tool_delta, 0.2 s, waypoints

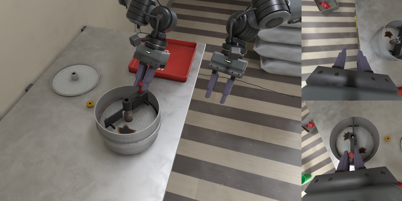R -40 541 574, -34 83 -45, -80 0 60, 18. L 182 530 508, -30 81 -50, -86 -1 51, 35. Base. Camera 1575, -2 73 68, 100 2 0

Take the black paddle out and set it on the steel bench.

R524499466500500500489 L500500500 B500500500
